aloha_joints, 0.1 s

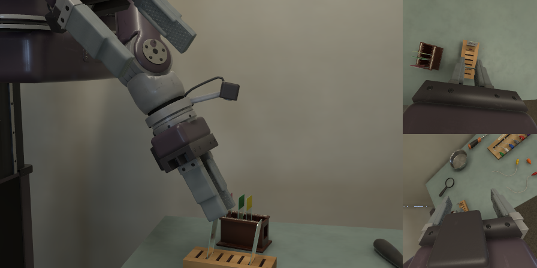R joints 54 -3 35 140 -50 -41 28, 324 -364 307, 72 -13 -69, -39 -89 -24, 94. L joints -63 53 33 67 109 -25 119, 372 -220 97, 49 -7 -87, -16 -99 -1, 25. Torso joints 864. Camera 470 -860 292, -19 97 -15, 98 19 0
[-1.094, 0.929, 0.579, 1.164, 1.907, -0.442, 2.068, 0.27, 0.946, -0.060, 0.605, 2.448, -0.875, -0.715, 0.492, 1.00, 0.864]

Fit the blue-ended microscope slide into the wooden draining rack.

[-1.096, 0.944, 0.589, 1.147, 1.892, -0.438, 2.087, 0.22, 0.947, -0.059, 0.605, 2.447, -0.876, -0.715, 0.493, 1.00, 0.864]
